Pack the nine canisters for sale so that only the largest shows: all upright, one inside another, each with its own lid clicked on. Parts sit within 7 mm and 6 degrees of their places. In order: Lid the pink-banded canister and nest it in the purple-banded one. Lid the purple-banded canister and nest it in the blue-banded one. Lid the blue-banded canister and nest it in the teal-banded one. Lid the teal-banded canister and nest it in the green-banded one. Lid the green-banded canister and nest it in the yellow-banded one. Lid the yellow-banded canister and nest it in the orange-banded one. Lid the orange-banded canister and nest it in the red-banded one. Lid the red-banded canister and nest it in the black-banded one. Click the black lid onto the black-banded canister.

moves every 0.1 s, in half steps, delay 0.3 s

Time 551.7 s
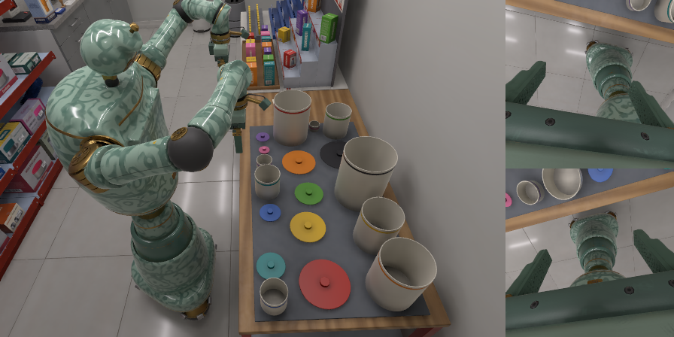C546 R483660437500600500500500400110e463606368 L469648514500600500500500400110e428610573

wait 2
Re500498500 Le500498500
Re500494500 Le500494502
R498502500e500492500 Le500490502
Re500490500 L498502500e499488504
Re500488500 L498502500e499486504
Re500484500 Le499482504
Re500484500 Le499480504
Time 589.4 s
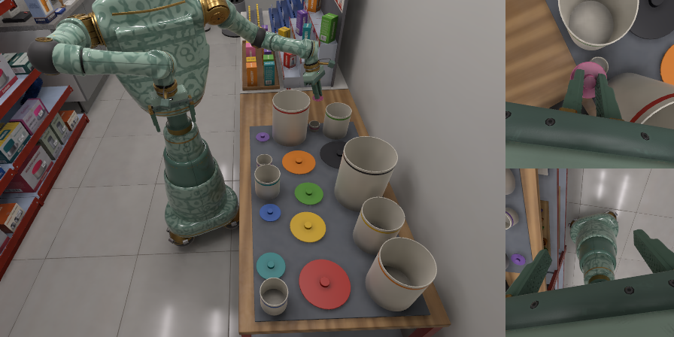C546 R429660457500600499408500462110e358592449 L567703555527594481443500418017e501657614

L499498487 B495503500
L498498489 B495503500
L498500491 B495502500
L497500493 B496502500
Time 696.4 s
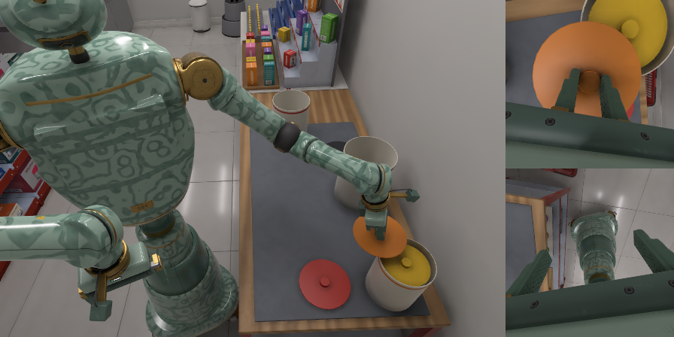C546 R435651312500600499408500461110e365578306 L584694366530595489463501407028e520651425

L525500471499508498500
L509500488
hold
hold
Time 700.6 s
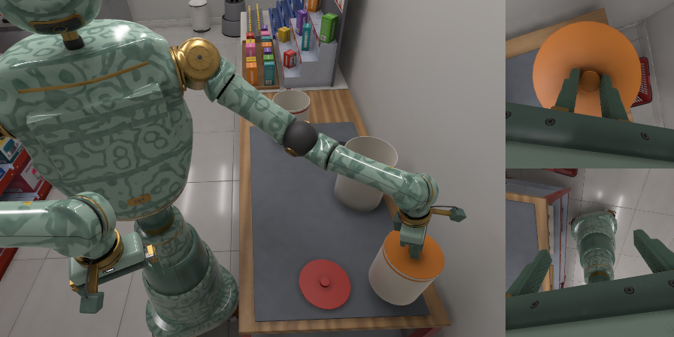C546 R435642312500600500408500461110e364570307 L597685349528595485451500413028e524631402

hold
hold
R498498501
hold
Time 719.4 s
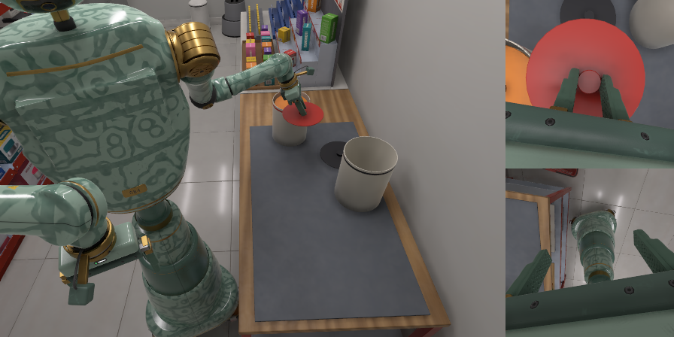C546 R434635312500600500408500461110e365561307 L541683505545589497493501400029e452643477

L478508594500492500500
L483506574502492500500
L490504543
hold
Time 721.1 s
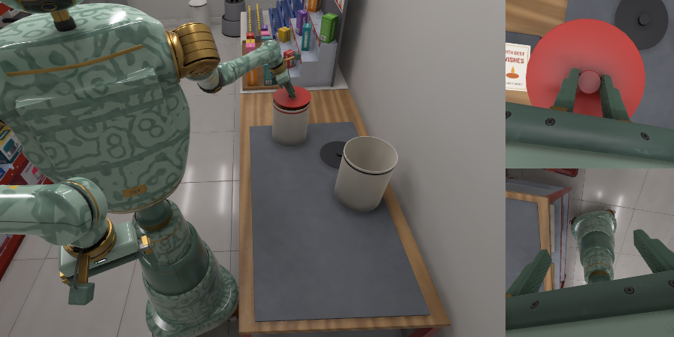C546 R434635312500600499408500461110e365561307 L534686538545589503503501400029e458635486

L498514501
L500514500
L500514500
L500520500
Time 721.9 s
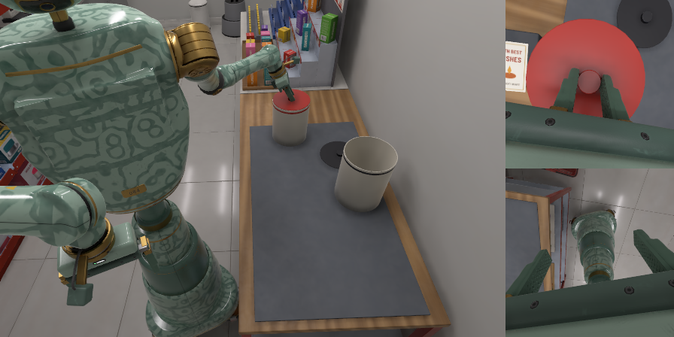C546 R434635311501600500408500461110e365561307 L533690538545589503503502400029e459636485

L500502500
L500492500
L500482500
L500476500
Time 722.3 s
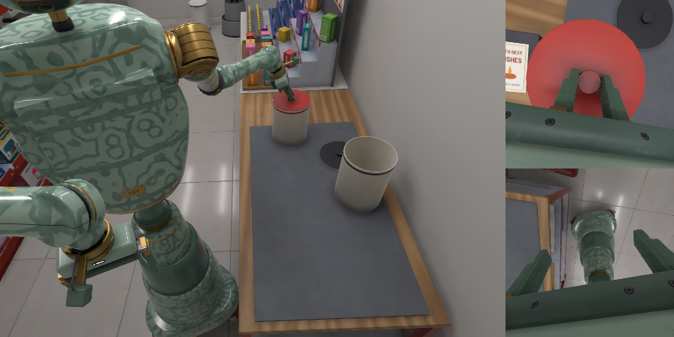C546 R434635311500600500408500461110e365561307 L533690538546589504503503400029e458637485

L500470500
hold
L498486500
L498486500
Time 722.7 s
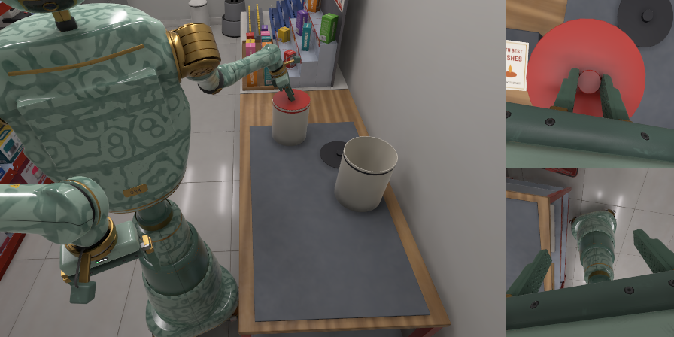C546 R435635312500600499408500461110e365561307 L533689538544590503503502400029e458636486

Le503504497
L496488499500500498500
hold
L498492500
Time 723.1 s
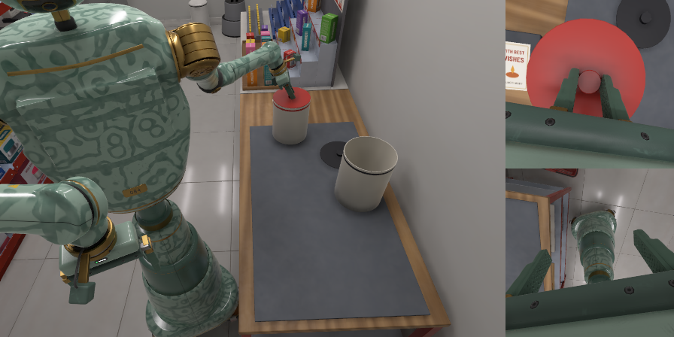C546 R435635312500600499408500461110e365561307 L534687538544590503503502400029e457635486

hold
L498492500
hold
hold
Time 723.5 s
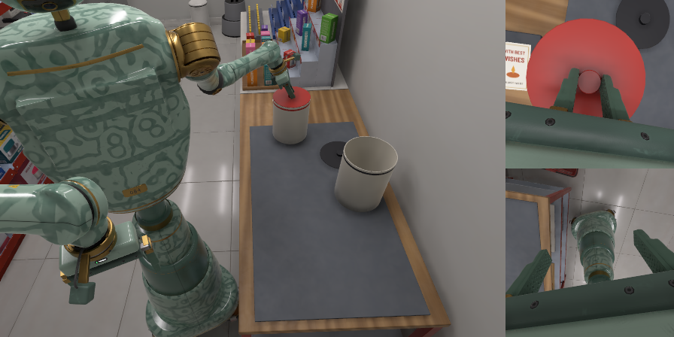C546 R435635312500600499408500461110e365561307 L533687538544590503503502400029e458636485

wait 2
L505472495
L517452488
L536434478500502498500
L551428467500504498500
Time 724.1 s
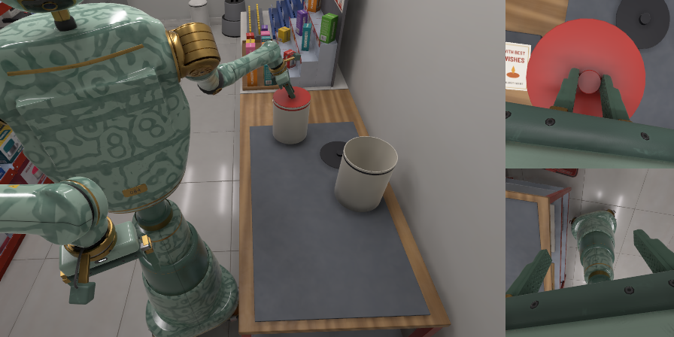C546 R435635312500600499408500461110e365561307 L533687538544590503503502400029e458636485

L563422457500504498500
L569422452500504498500
L570420446500504498500
L568422444500504498500e546478513
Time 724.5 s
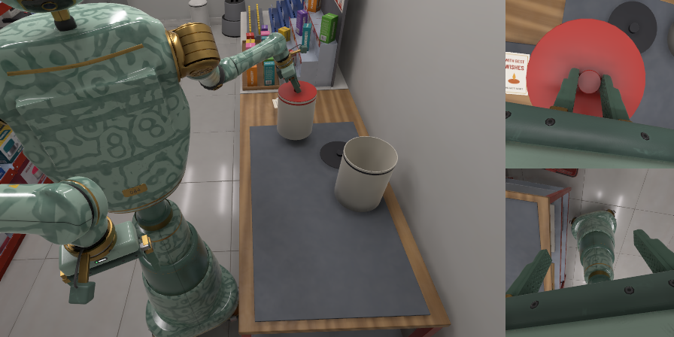C546 R435635312500600499408500461110e365561307 L541676534544590502502502400029e460633488

L565420441500506498500e549476511
L564422439e554482504
L560422438501504496500e558486499
L559420434501504496500e558480499
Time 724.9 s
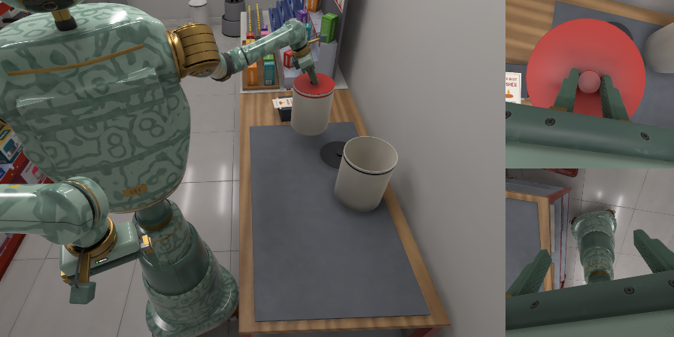C546 R435635312500600499408500461110e365561307 L556661523544590501500501400029e468627492

L553422430500504498500e558478497
L550424427500506498500e561478492
L549430423e560476491
L549436415500504498500e561480483
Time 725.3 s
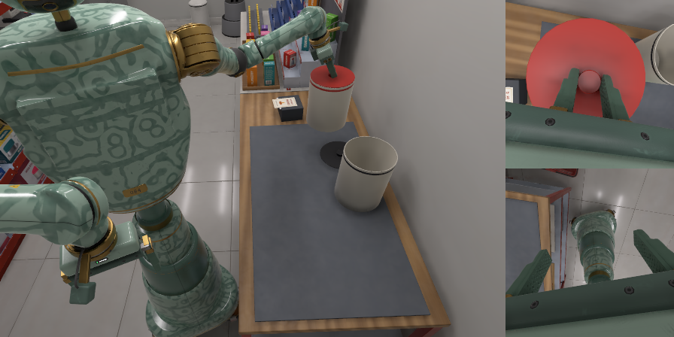C546 R435635312500600499408500461110e365561307 L569647510545589500497501400029e480623493

L546450408500506498500e561488475
L544462401499506498500e555488474
L538478398499506498500
L533486393499506498500
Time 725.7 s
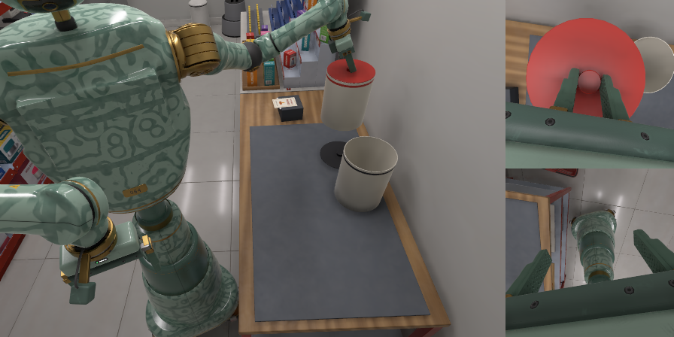C546 R435635312500600499408500461110e365561307 L580634494544590498494501400029e493619490

L525492393500506498500
L521494392500506498500
L515496399
L508494412498504500500
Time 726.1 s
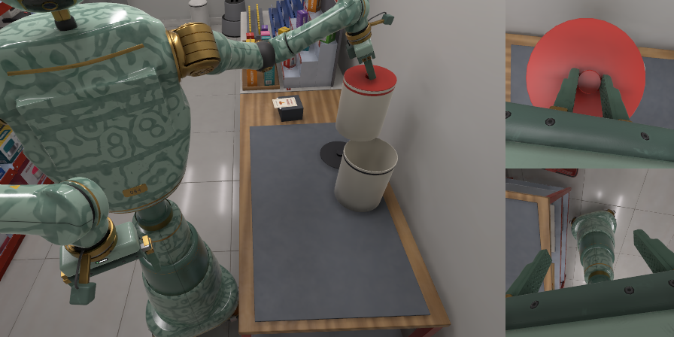C546 R435635312500600499408500461110e365561307 L590630473545589496490500400029e503616485

L503494433498504500500
L501494453500504500500
L497492477
L496490493
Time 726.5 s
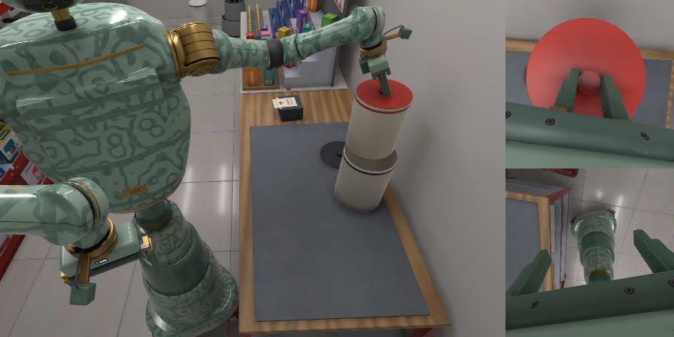C546 R435635312500600499408500461110e365561307 L594631452545589495487500401029e510613481

hold
L496492501
hold
hold
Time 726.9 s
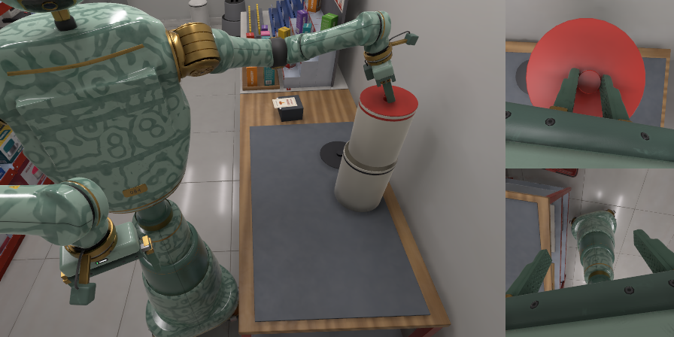C546 R435635312500600499408500461110e365561307 L595631445545589494486500401029e513611480

L494490499
hold
L494490501
hold
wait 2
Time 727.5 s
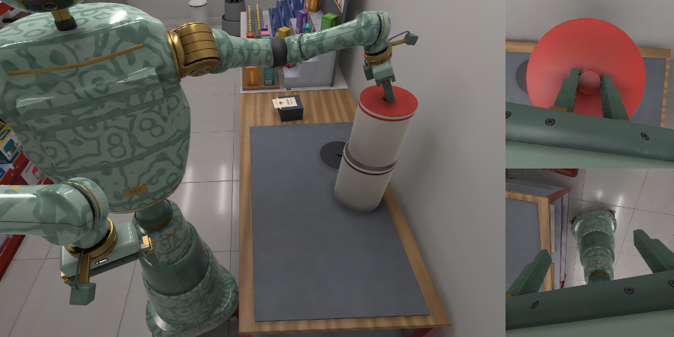C546 R435635312500600499408500461110e365561307 L595631445544589494486500401029e513611480

L496500499500500500500
L496508499501500502500
L496518499
L496526499e495518495
L496540501
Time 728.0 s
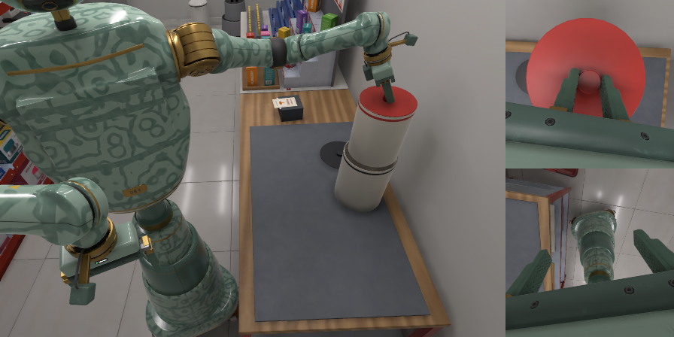C546 R435635312500600499408500461110e365561307 L595632445544589494486500401029e513611480

L496550499
L496566501
L496574499
L494582501
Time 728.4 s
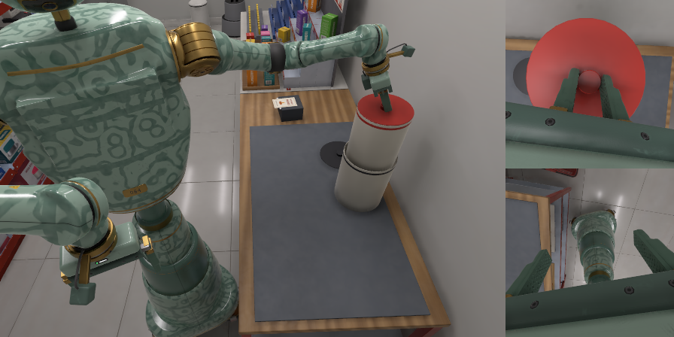C546 R435635312500600499408500461110e365561307 L595641445544590495486501401029e511615479

L494584499
L494584501
L496582501
L496578501
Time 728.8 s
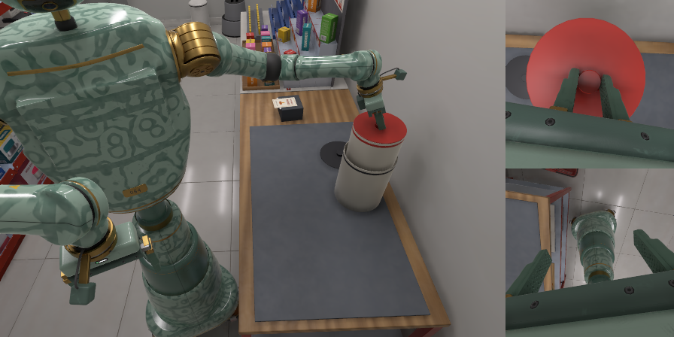C546 R435635312500600499408500461110e365561307 L595659445543590495486501401029e507622478

L494572499
L494560499
L496546499
L496530501
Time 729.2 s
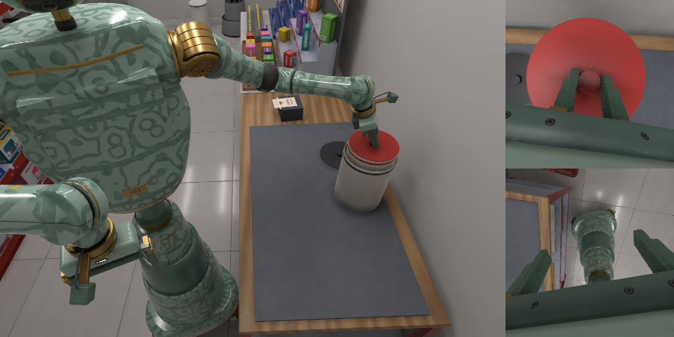C546 R435635312500600499408500461110e365561307 L594678445543590495485501401029e504628475

L496516501
L496502501
hold
hold
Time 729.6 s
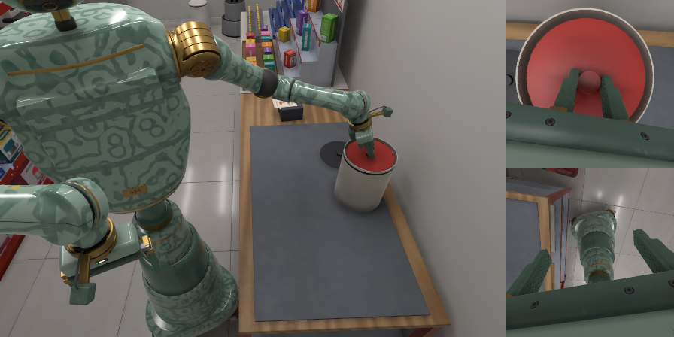C546 R435635312500600499408500461110e365561307 L594689445543590495485501401029e503632472

hold
L498492500
hold
hold
L496494499
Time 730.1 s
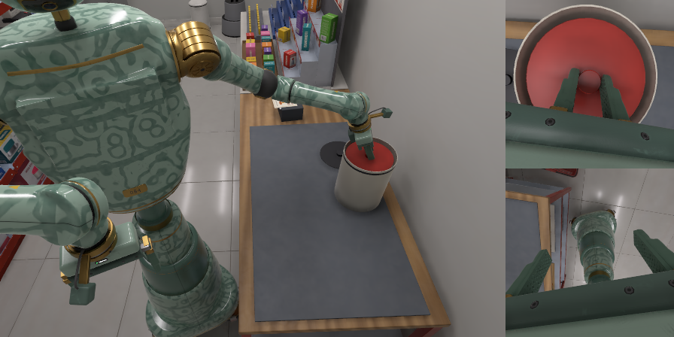C546 R435635312500600499408500461110e365561307 L594689445543590495485501401029e503633472

L496496499
L496496499
L498500500500500502510
L498498500500500502506
L495500503500500500500
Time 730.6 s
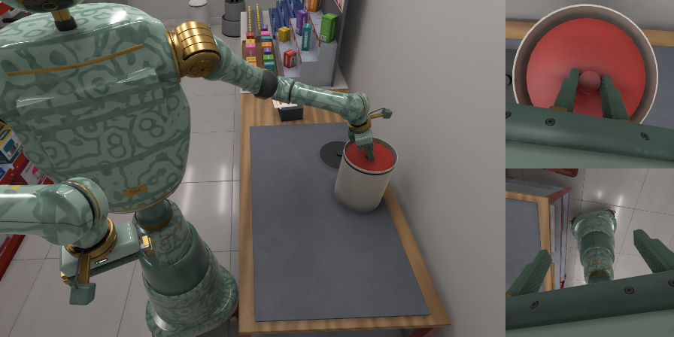C546 R435635312500600499408500461110e365561307 L594690445543590495485502401029e503633472

L497502503
L499488504
L499460506500498500500
L495442521500492502512
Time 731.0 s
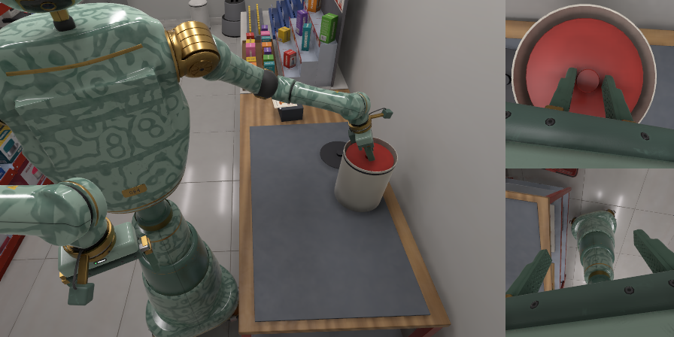C546 R434635312500600499408500461110e365561307 L594690445543590495485501401035e503633471

L493440548499484504500
L491456572499478504500
L491480590501472504500
L489498598501468504500
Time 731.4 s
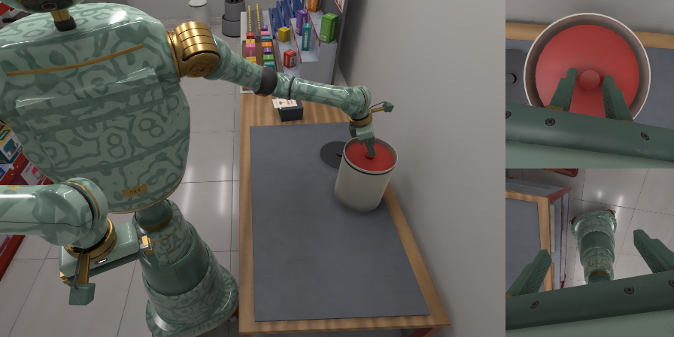C546 R435635312500600499408500461110e365561307 L594683447543590495488501401037e503631474

L489506598501466506500
L490516596499468506500
L490528594499468504500
L489542590499470504500
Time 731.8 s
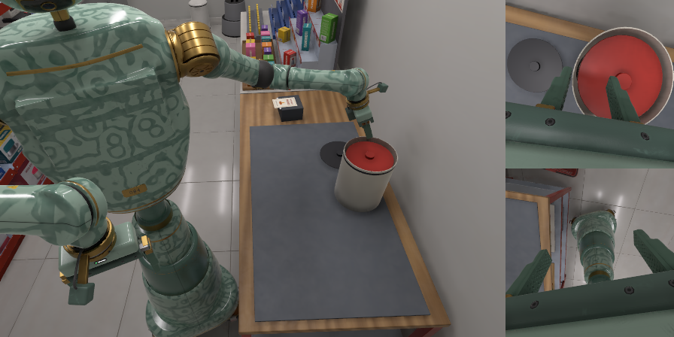C546 R435635312500600499408500461110e365561307 L592677464541591503507501400047e500628479

L491550584501472504500
L491550574501476502500
L492542560500480502500
L493528539500486500500
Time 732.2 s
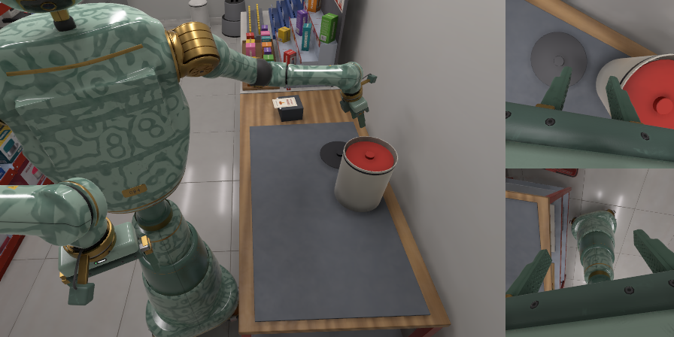C546 R434635312500600499408500461110e365561307 L590683484535593511529500404047e499628480

L498512518
hold
hold
hold
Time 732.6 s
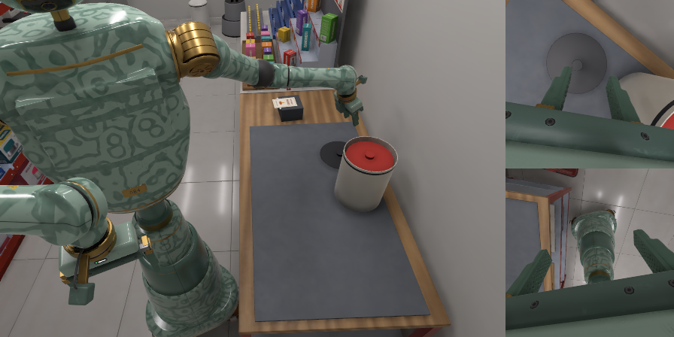C546 R435635312500600499408500461110e365561307 L588692497532594516543501410047e500628479

hold
L500500500
L502500500
hold
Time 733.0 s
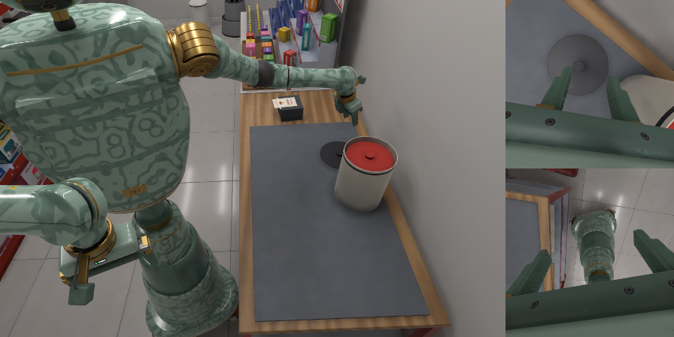C546 R435635312500600499408500461110e365561307 L588692497532593516543501410047e500628479

hold
L500500500
hold
L500500500
R500506500e500508500 L500506500e502508499
R500520500e500520498 L500518500e502520499
R500534500e500534498 L500532500e500534498
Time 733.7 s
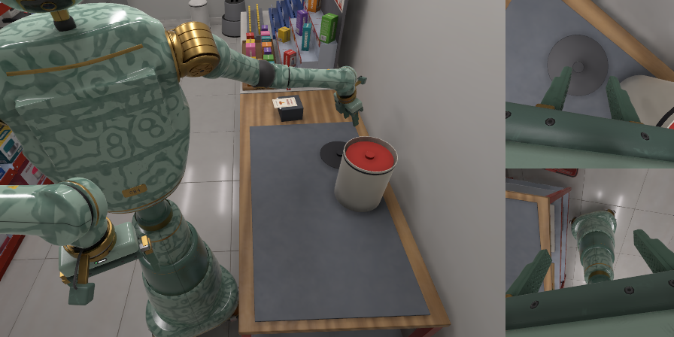C546 R435635312500600499408500461110e365561307 L588692497532593516543501410047e501628478

R500546500e500542498 L500544500e501542496
R500552500e503548497 L498552501e503546495
R498548500e501544496 L498548500e503544495
R498542500e501540496 L500542500e503540497
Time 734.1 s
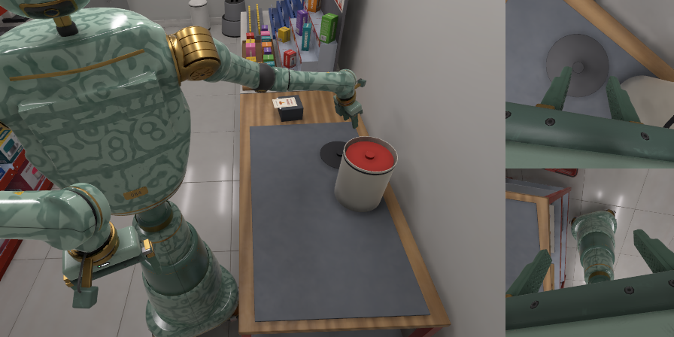C546 R435639312500600499408500461110e365565307 L588696497532593516543501410047e501632478

R498536500e500538498 L500536500500500500500e502538499
R500538502e501540496 L500536500e500540498
R500540500e501540496 L500538500e500542498
R500540500e501540496 L500540500e500542498
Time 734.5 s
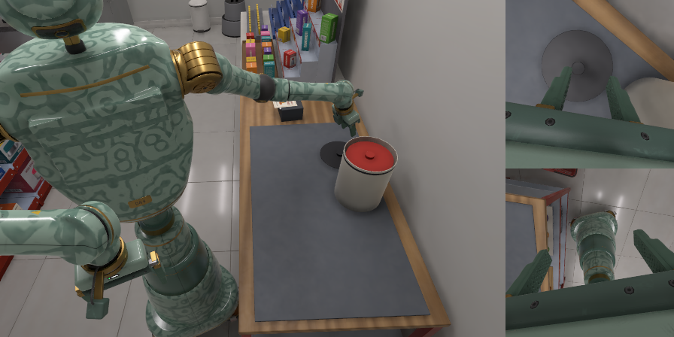C546 R435650312500600499408500461110e365574306 L588707497532593516543501410047e501641477

R500540500e501542496 L500542500e500542498
R500542500e501544494 L498544500e501544496
R498540500e501542494 L498540500e501542496
R498538500e501538496 L500536500e500538498
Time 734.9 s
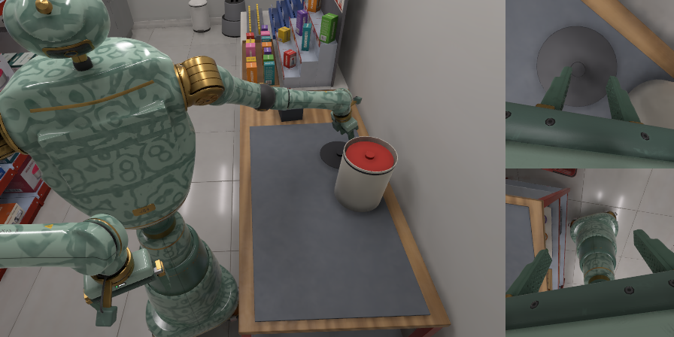C546 R435658312500600499408500461110e365583305 L588715497532593516543501410047e502649476

R500532502e499536496 L500532500e500538500
R500522502e499528498 L500522502e500532502
L500508500
hold
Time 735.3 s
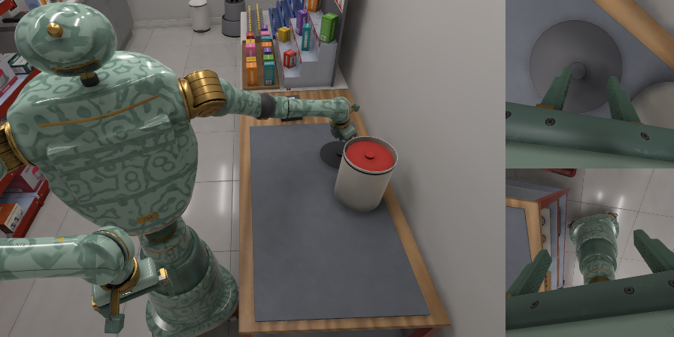C546 R435667312500600499408500461110e365591304 L588723497532593516543501410047e502658476

hold
hold
R500500500
L499506504500498500500
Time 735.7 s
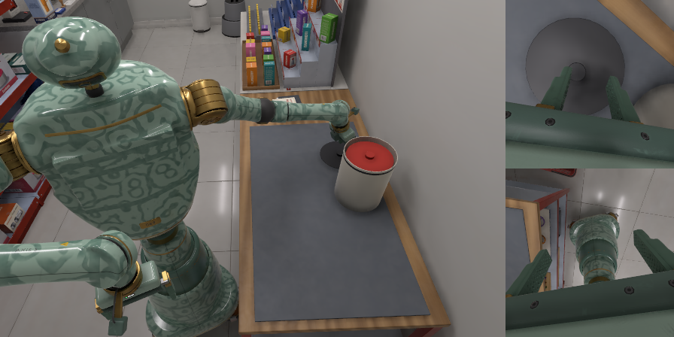C546 R435669312500600499408500461110e365595304 L589726497532593516543501410047e501662476

L495520511500492502500
L494534519498488501500
L495536521498486501500
L495530519500488502500
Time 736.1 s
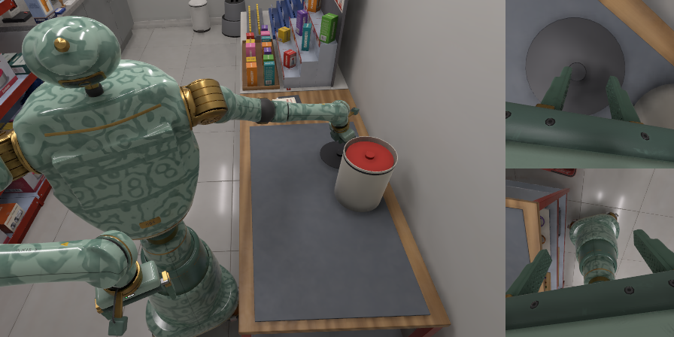C546 R435669312500600499408500461110e365595304 L588727497532593516544501410047e502662476

L495516511
L497504503500498500500
hold
hold
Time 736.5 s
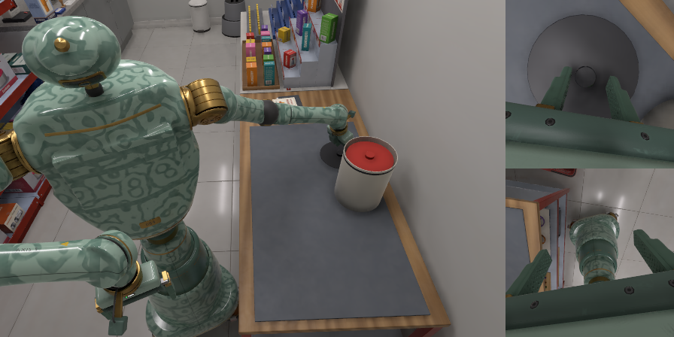C546 R435669312500600499408500461110e365595304 L587734501529594518551501414047e505662473

L500516500
L500530500
L500530500
L500522500
